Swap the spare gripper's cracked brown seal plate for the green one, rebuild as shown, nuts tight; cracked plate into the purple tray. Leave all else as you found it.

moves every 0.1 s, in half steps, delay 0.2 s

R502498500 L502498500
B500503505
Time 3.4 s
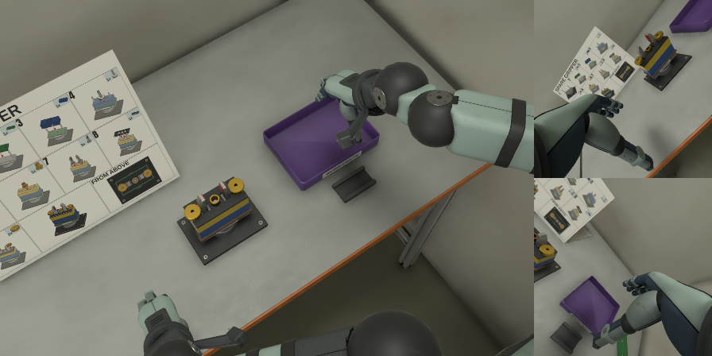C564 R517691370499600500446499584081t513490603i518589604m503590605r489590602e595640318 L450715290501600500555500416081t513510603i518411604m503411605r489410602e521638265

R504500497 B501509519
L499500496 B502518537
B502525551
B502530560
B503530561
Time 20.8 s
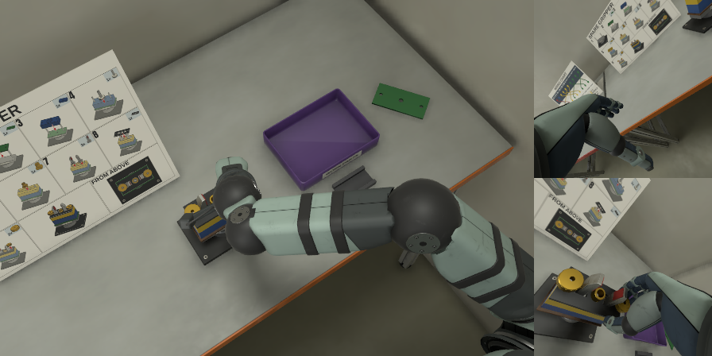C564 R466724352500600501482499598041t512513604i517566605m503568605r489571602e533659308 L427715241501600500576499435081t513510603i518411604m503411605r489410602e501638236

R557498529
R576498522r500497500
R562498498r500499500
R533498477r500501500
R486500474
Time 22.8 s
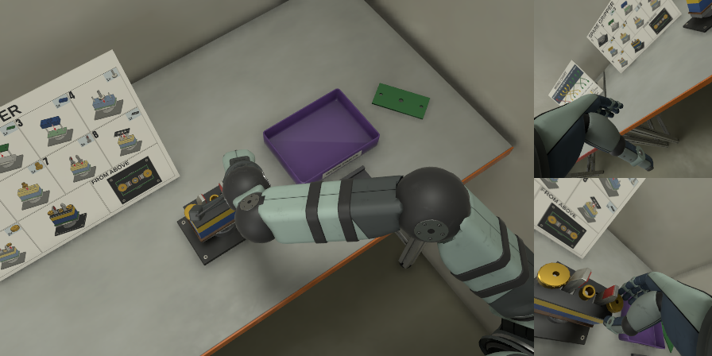C564 R473724356499600501481499598040t512513604i518565605m503565605r490566602e540654313 L427715240501600500576500435081t513510603i518411604m503411605r489410602e501638236

R506498499
R512498496
R520498485
R520498475
R494498477
R465500481
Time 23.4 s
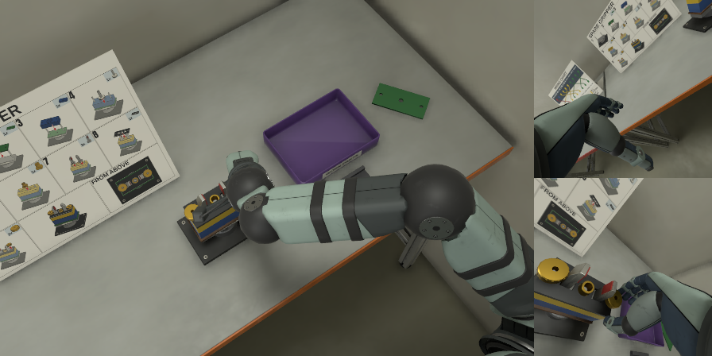C564 R475723354499600501482499598041t512513604i518568606m503565605r490566602e542652313 L427715240501600500576500435081t513510603i518411604m503411605r489410602e501638236

R447500482i500492499
R449502484i500490500
R476502500
R507500519498502500500t500501500i500499500m500500499r500499500
R528500526500522500500t500502500i500499500m500499500
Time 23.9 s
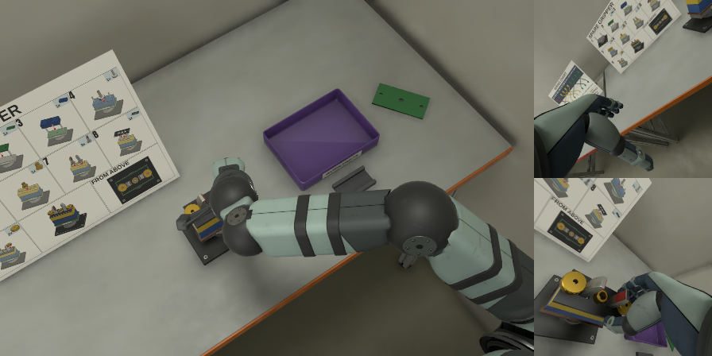C564 R466723351500600501481499598040t512513604i518564605m503567605r489572602e534658308 L426715241501600500576499435081t513510603i518411604m503411605r489410602e501638236

R534502521500536500500t501507500i500496500m500498500r500499500
R520500509500526500500t501513499i500493499m500496500
R508500501500510500500t500499500i500499500m500499500r500499500
Rt499499500i500498500m500497500r500496500
Rt499497500i500501500m500494500r500493500
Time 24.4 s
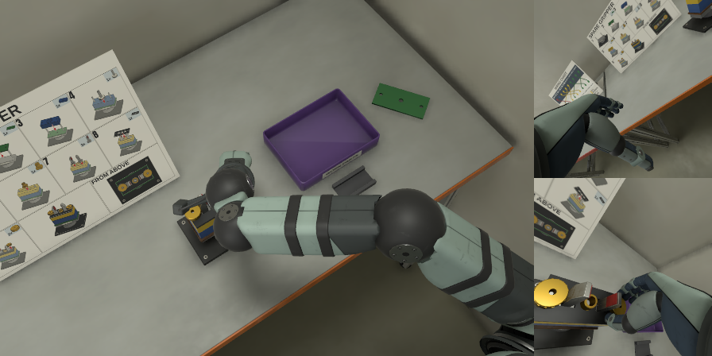C564 R471724356500600501500499600028t513521604i518559605m503564605r490568602e532660308 L427715240501600500576500435081t513510603i518411604m503411605r489410602e501638236

Rt500498500m500496500r500490500
Rm500496500r500490500
Rm500496500r500495500
Ri500501500m500496500r500497500
Rt500503500i500499500m500499500
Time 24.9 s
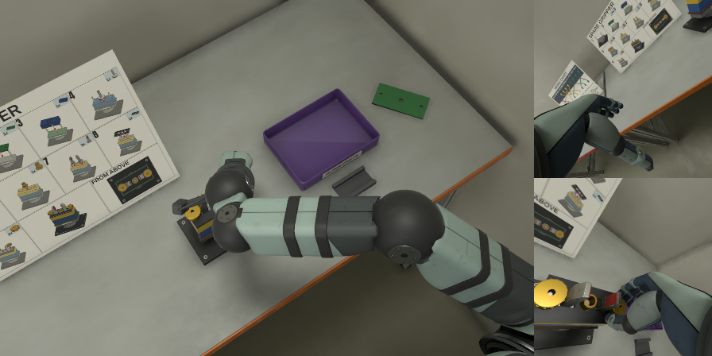C564 R471724356500600501500499600030t513517604i518560605m503559605r490557602e532660308 L427715240501600500576500435081t513510603i518411604m503411605r489410602e501638236

Rt501510499i500495499m500498499
Rt501517496i499491498m500496498r500499500
R502498500t501513497
Rt500510498m500495499r500499500
R504498499500498500500t500509498r500498500
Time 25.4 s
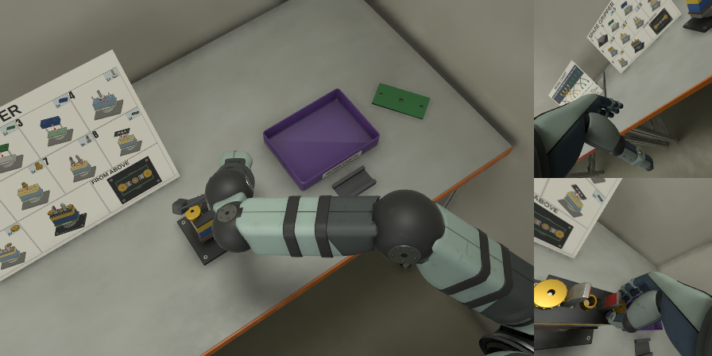C564 R471724356500600501500499600024t513522604i517558605m503558605r490555602e532660308 L427715240501600500576500435081t513510603i518411604m503411605r489410602e501638236

R504498499500484500500i500492499m501495499
R504498499500468502500t500510498
R506496499500462502500t500511497e538476534
R504494497500466500500
R502492498500474500500t501512497m500495498
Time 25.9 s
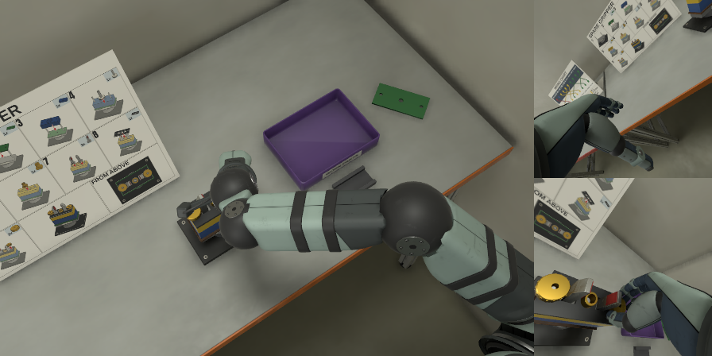C564 R471724356499600501484499599024t513521604i518557605m503557605r490553602e539656313 L426715240501600500576500435081t513510603i518411604m503411605r489410602e501638236

R502490498500482500500
R502492498498490500500t501512497i500492498
R502496498t501513497
Rt501515496i500490497m501493498r500498500
hold
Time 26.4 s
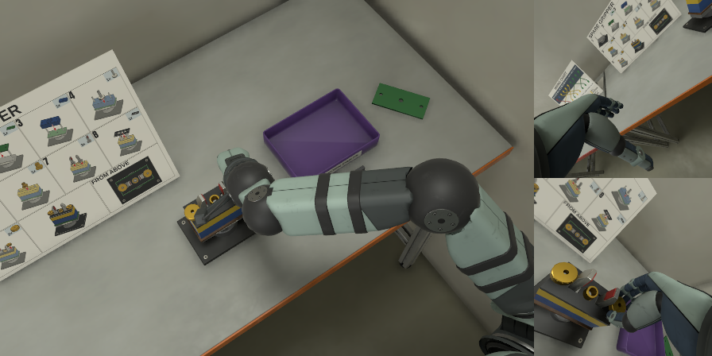C564 R471722355500600500466499594023t513522604i518557605m503557605r490553602e543653315 L427715240501600500576500435081t513510603i518411604m503411605r489410602e501638236

hold
R503484506500496500500t501516495
R506472513500490500500i499490497m500493498
R511476529500482502500t501517495
R517492542500472502500
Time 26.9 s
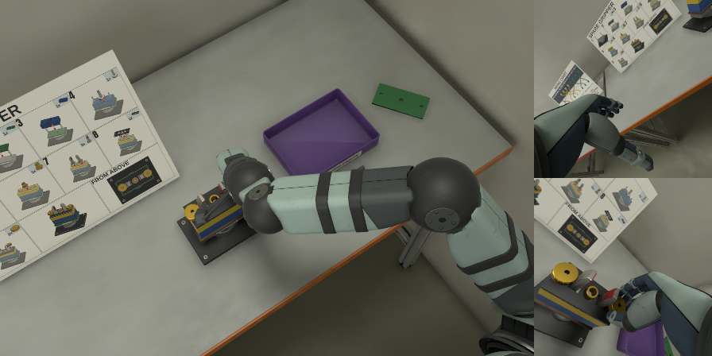C564 R471720356500600500464499593023t513522604i519557605m503557605r490551602e544652316 L426715240501600500576500435081t513510603i518411604m503411605r489410602e501638236

R519512554500464500500
R519536558500462500500
R516566552500464502500
R515588546500468502500
R513598541498470500500
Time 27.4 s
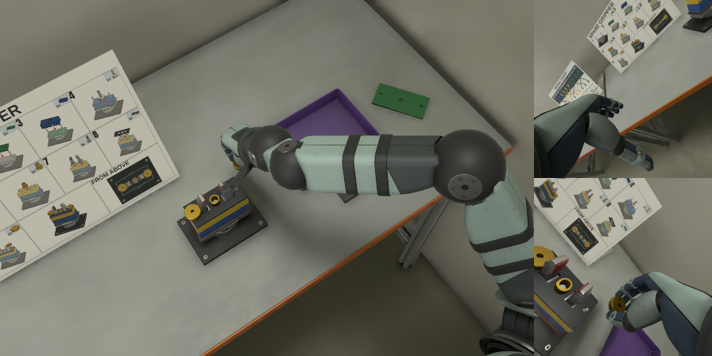C564 R474724369499600501439499579022t513522604i518557605m503557605r490551602e554654329 L427715240501600500576500435081t513510603i518411604m503411605r489410602e501638236

R512598537498474500500
R511580531500480502500
R509558519500486502500
R505532507
R502514502
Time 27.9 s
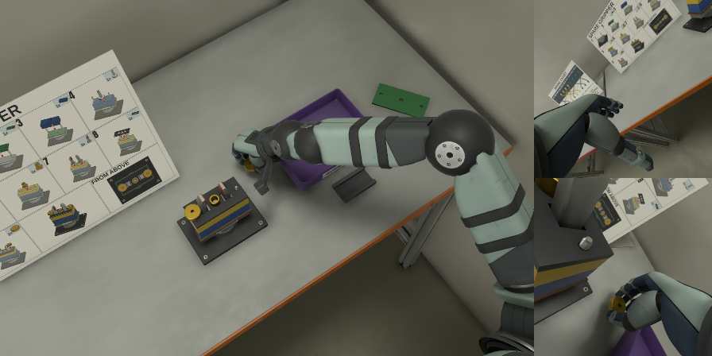C564 R477749380499600500421499562022t513522604i518557605m503557605r490551602e555667341 L427715241501600500576500435081t513510603i518411604m503411605r489410602e501638236

R502508498
R502508498t501513497i499492498m501494498
Rt500504499i500497499m500498499
Rt500499500i500501500m500501500
Rr500501500
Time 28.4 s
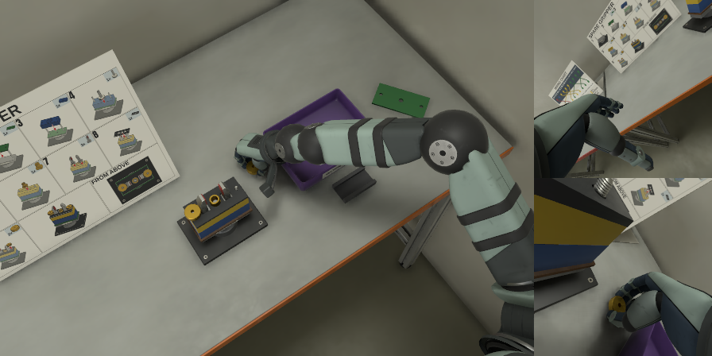C564 R477753380499600500421499561023t513521604i518557605m503557605r490551602e554669342 L427715240501600500576500435081t513510603i518411604m503411605r489410602e501638236

Ri500501500m500501500r500502500
Rt500499500i500501500m500501500r500502500
Rt500498500i500503500m500503500r500504500
R502500498500498500500t500493500i500507500m500507500r500509500
Rr500512500
Rt500496500i499503500
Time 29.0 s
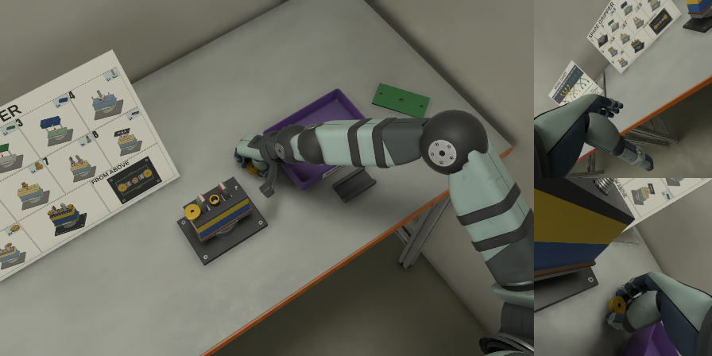C564 R477753380499600500420499560032t513517604i519562605m503562605r490556602e554669342 L427715240501600500576500435081t513510603i518411604m503411605r489410602e501638236

Ri499501500r500505500
hold
Rr500501500
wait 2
R502482498
R499464494
R491438483
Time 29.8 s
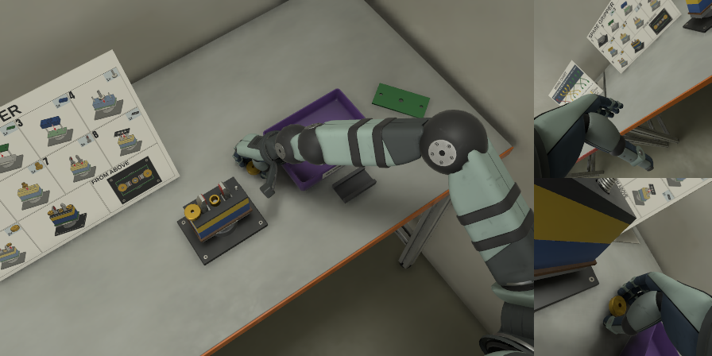C564 R477753380499600500420499560040t513513604i518565605m503566605r490566602e555668342 L427715240501600500576500435081t513510603i518411604m503411605r489410602e501638236

R483418472
R478402465e499460468
R476396461e496462464
R475398459e491464459
R471402456e485468454
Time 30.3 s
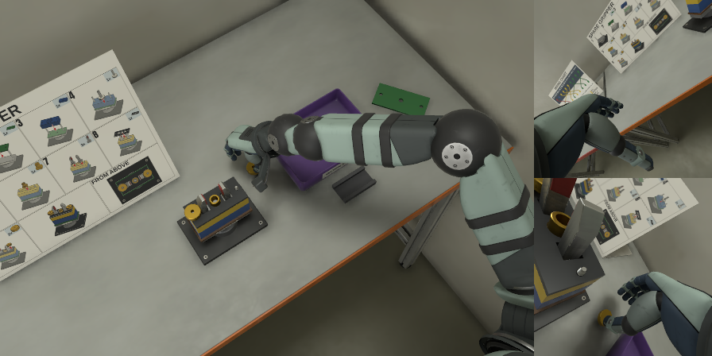C564 R473733374499600500420499560040t513513604i518565605m503566605r490566602e556658335 L427715240501600500576500435081t513510603i518411604m503411605r489410602e501638236

R466414449e476476453
R462430439e470484452
R454460424e460494452
R446490415502500500500e452504453
R448520417e449516461
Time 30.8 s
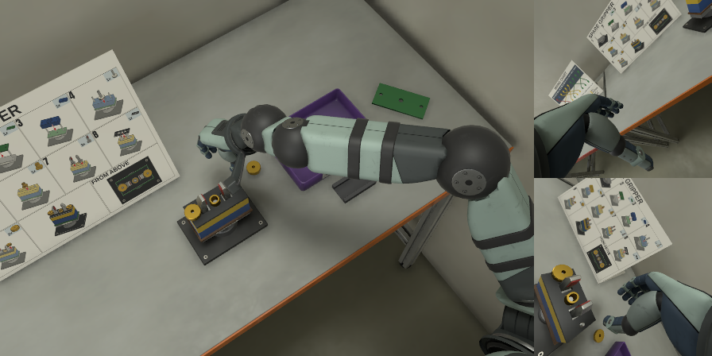C564 R464710359499600500420499560040t513513604i518565605m503566605r490566602e550651321 L427715240501600500576500435081t513510603i518411604m503411605r489410602e501638236

R457540432e455522473
R476550461
R496554486
R506546499
R506530501
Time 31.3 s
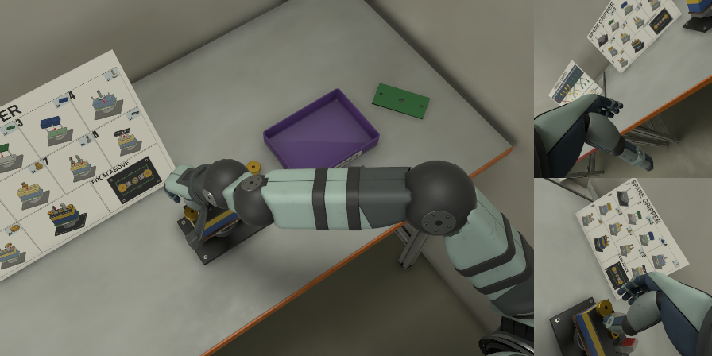C564 R452719343499600501420499560040t513513604i518565605m503566605r490566602e541655316 L426715240501600500576500435081t513510603i518411604m503411605r489410602e501638236

R504514499
R502504500
hold
hold
hold
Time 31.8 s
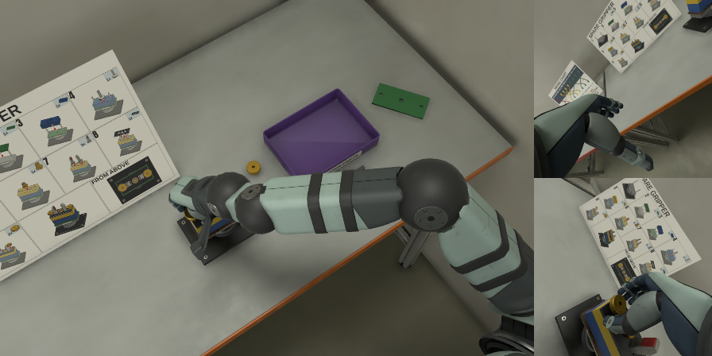C564 R453724343499600500420499560040t513513604i518565605m503566605r490566602e540656317 L427715240501600500576500435081t513510603i518411604m503411605r489410602e501638236

R512498512
R524496523
R537496514
R540498496
R509496470
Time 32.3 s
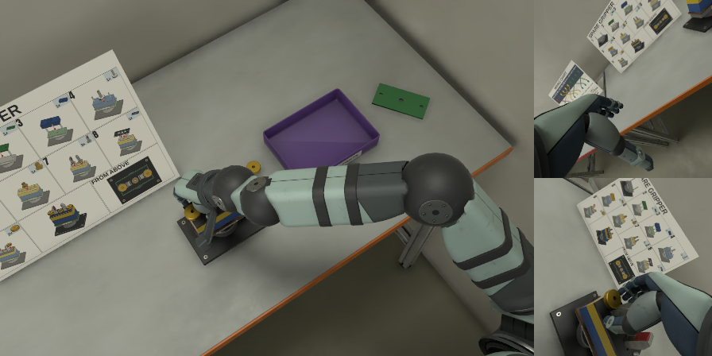C564 R457724346499600501420499560040t513513604i518565605m503566605r490566602e544654319 L426715240501600500576500435081t513510603i518411604m503411605r489410602e501638236

R476498449
R455500432
R453500431i502490500
R469500469i502490500m502492499
R491500518i501498500m502493499r502492500
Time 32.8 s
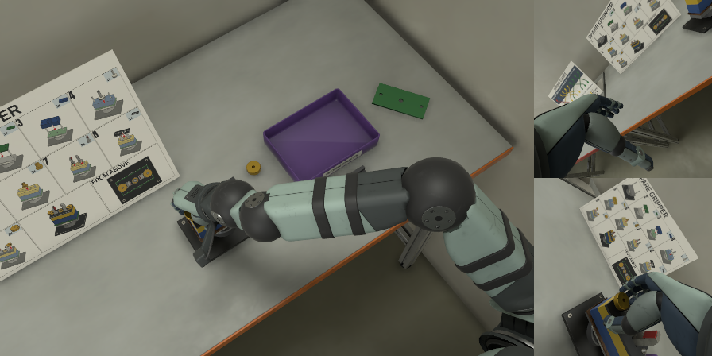C564 R452724337499600501421498561043t513513604i517567605m502570606r488573602e540655313 L426715241501600500576499435081t513510603i518411604m503411605r489410602e501638236

R519498558m501498499r501494500
R543500566498502500500i500502500
R551498542m500501500r499500500
R541498504r500501500
R507496468
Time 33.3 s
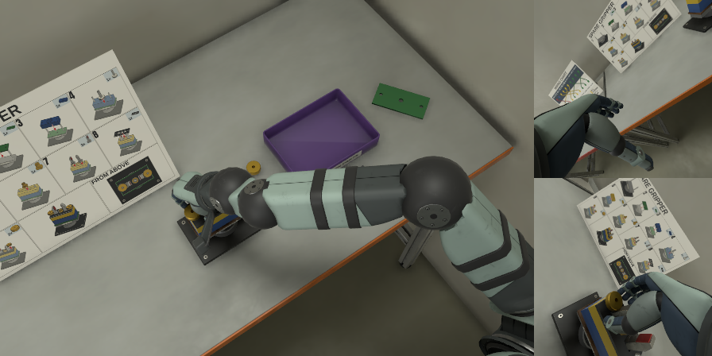C564 R457724346499600500421499561039t513513604i518565605m504565605r490565602e544654319 L427715241501600500576499435081t513510603i518411604m503411605r489410602e501638236

R473498448r500501500
R455500432
R455500432i501490500
R471500470i500493500
R493500517i500498500m500495499r502493499
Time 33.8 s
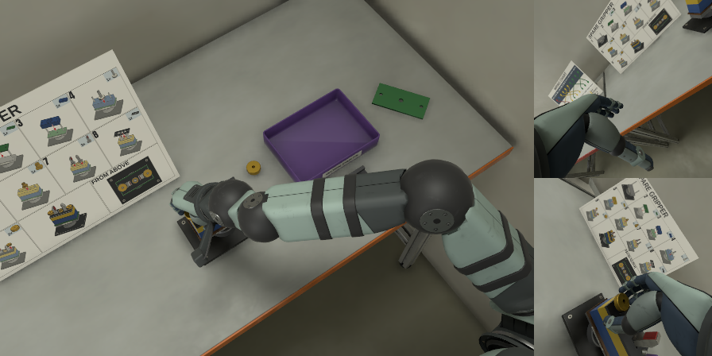C564 R451724336499600500421499561042t513513604i518567605m503569605r488573603e539655312 L426715241501600500576499435081t513510603i518411604m503411605r489410602e501638236

R521498555i500501500m500499500r501495499
R543500566r500497500
R551500540i500501500r500499500
R541498502r500501500e530486522
R507496468e502496498
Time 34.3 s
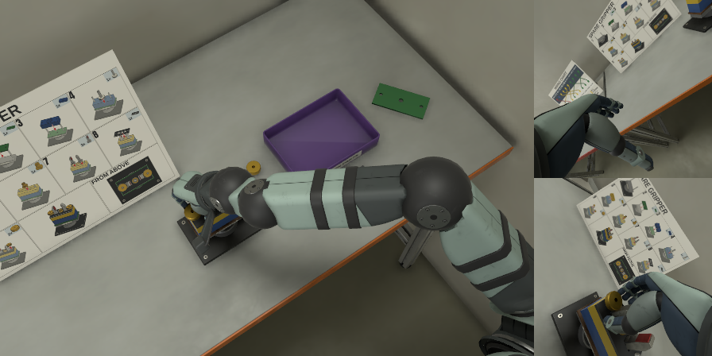C564 R457724346499600500421499561040t513513604i517566605m504565605r490565602e543654319 L427715241501600500576499435081t513510603i518411604m503411605r489410602e501638236

R474498449
R455500434
R455500432i502490500
R473500470i501492500m501492499
R493498519i501498500r501493500
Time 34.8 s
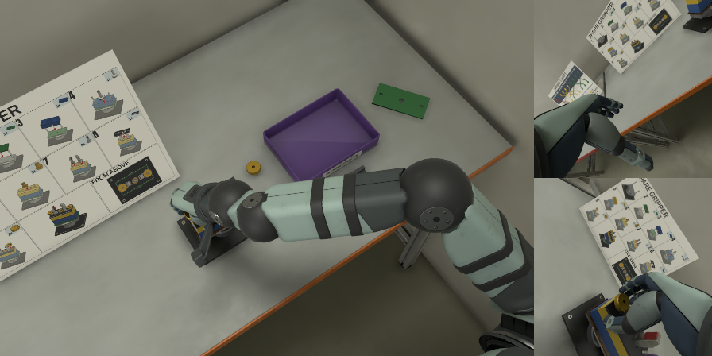C564 R451724336499600500421499562042t513513604i517567605m503569606r489572602e539655313 L426715241501600500576499435081t513510603i518411604m503411605r489410602e501638236

R521498555i500501500m500499500r500495500
R543500566
R549498541r500499500
R541498504r500501500
R509498468
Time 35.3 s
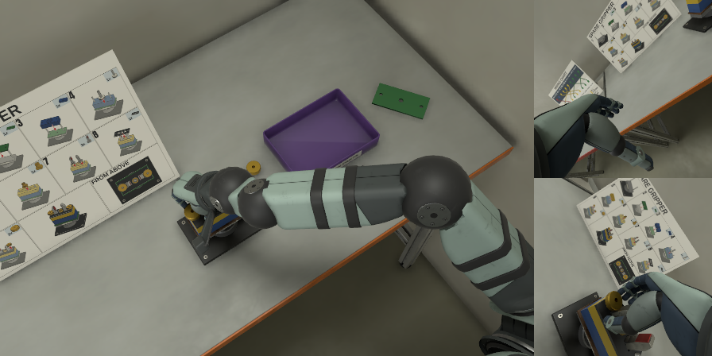C564 R457724346499600500421499561040t513513604i517565605m503565605r490565602e543655319 L427715241501600500576499435081t513510603i518411604m503411605r489410602e501638236

R473498448
R455500434
R455500432i503490500
R471500470
R493498517i500498500m501495499r502493500
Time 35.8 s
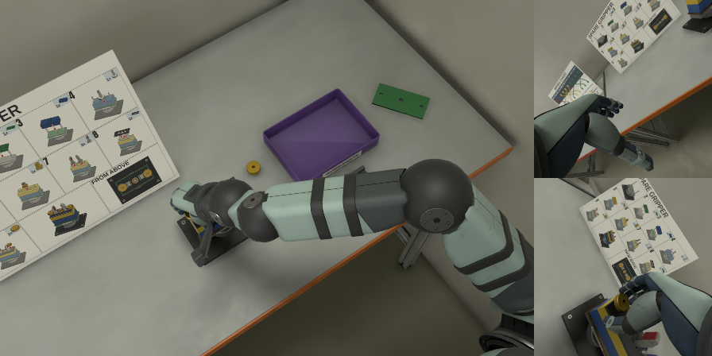C564 R451724337499600500421499561042t513513604i517567605m503569606r488572602e539655313 L426715241501600500576499435081t513510603i518411604m503411605r489410602e501638236

R521498555i500501500m500499500r501495500
R543500566
R549500541r499500500
R541498504
R507496468r500501500
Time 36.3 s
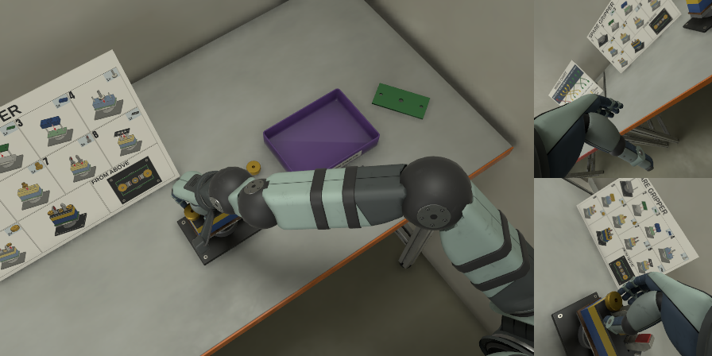C564 R457724346499600500421499561040t513513604i518566605m503565605r490565602e543654319 L427715241501600500576499435081t513510603i518411604m503411605r489410602e501638236

R473498448
R455500434
R455500432i502490500
R473500470
R495500519i500499500m501496499r501493499
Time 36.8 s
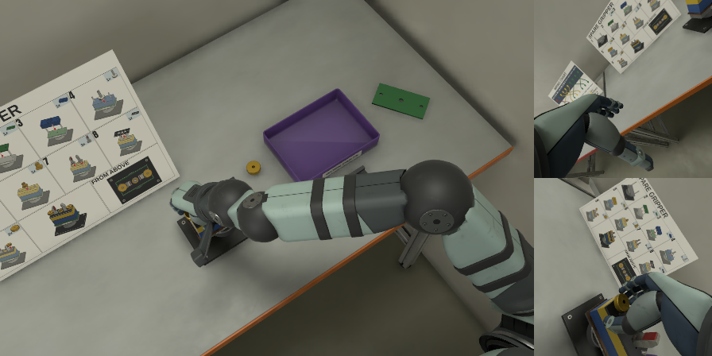C564 R451724336499600500421499561042t513513604i517567605m503569606r489572603e539655312 L426715241501600500576499435081t513510603i518411604m503411605r489410602e501638236

R521498557m500499500r500495499
R543500566
R549500539r500500501e536488537
R541498504r500501500
R507496470r500501500
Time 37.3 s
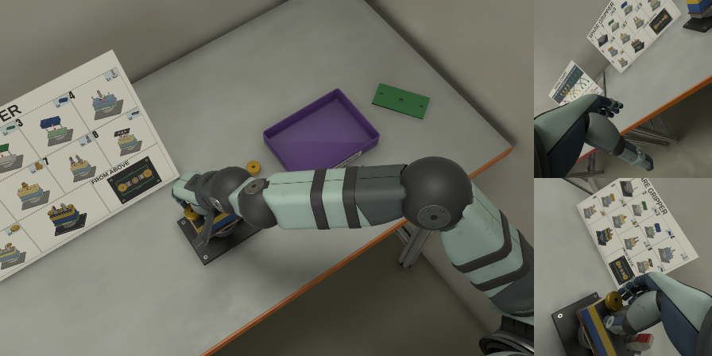C564 R457724346499600500421499561040t513513604i517565605m503565605r490565602e544654319 L427715241501600500576499435081t513510603i518411604m503411605r489410602e501638236

R474498449
R455500432
R455500432i503491500
R473500470i501493500
R492500515i500499500m501495499
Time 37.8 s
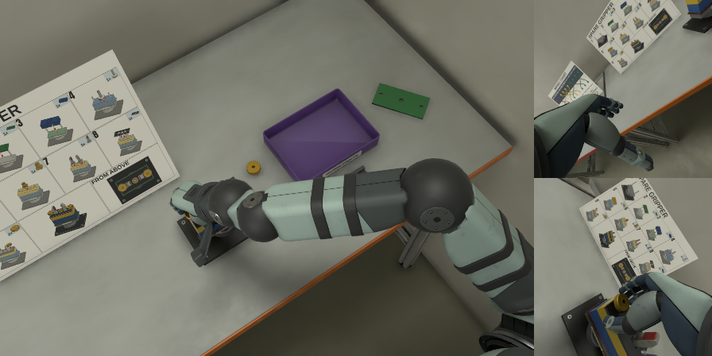C564 R451723337499600500421499562042t513513604i518567605m503569606r488572602e539655313 L426715241501600500576499435081t513510603i518411604m503411605r489410602e501638236

R511500545m500499499r501495500
R522502547
R517500528m500501500r500499500
Rr500501500
hold
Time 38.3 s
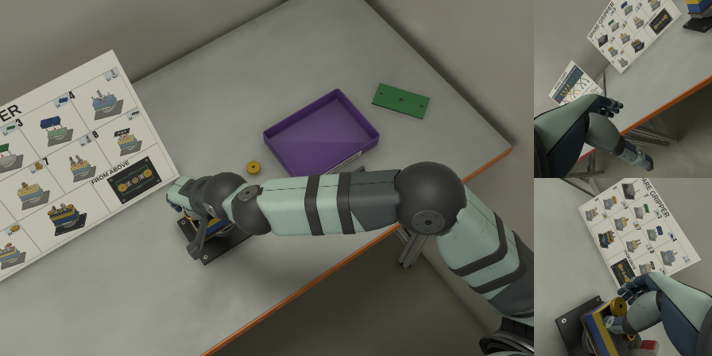C564 R452724344499600500421499561040t513513604i518565605m503565605r490565602e540656316 L427715241501600500576500435081t513510603i518411604m503411605r489410602e501638236

hold
R504498499
hold
hold
hold
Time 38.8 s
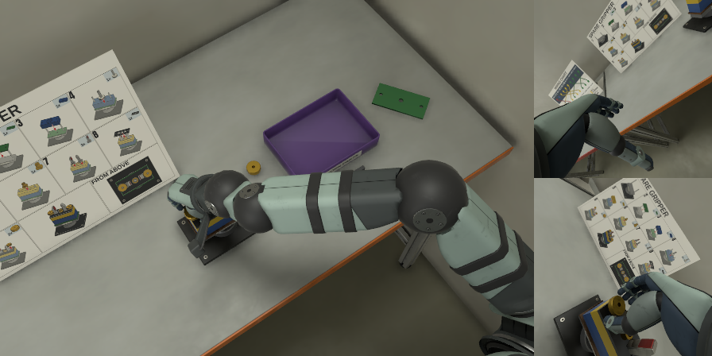C564 R452724343499600500421499561040t513513604i518565605m503566605r490566602e540656316 L427715240501600500576500435081t513510603i518411604m503411605r489410602e501638236

R514498512
R527498520
R539498514
R538498498
R508498472
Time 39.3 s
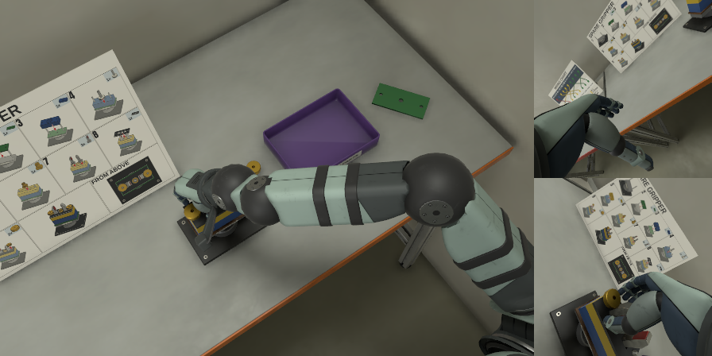C564 R457724346499600500421499561040t513513604i518565605m503566605r490566602e544654319 L426715240501600500576500435081t513510603i518411604m503411605r489410602e501638236

R474500451
R455500434
R454500430i502491500
R470500466i502491500m502493500
R495500517i501498500m501494499r501493500
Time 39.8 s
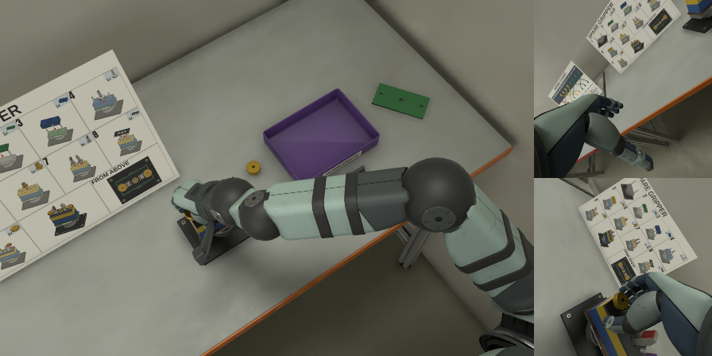C564 R452723337499600500421499562043t513513604i517567605m503570605r489573602e540654313 L426715241501600500576499435081t513510603i518411604m503411605r489410602e501638236

R523498555m500498500r500493500
R543500566i500501500
R549500541m500501500r500499500
R541498504m500501500r500501500
R507496468
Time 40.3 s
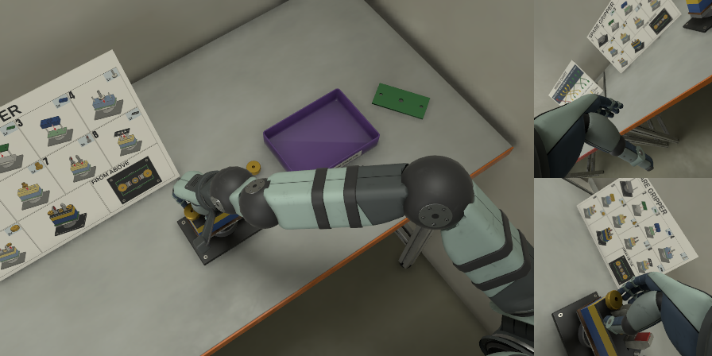C564 R457724346499600500421499561039t513513604i518565605m503565605r489564602e544654319 L427715241501600500576500435081t513510603i518411604m503411605r489410602e501638236

R474496449
R455500432i501498500r500501500
R453500431i502491500
R471500468i501491499m502492499
R492500515i500498500m501493499r502493499
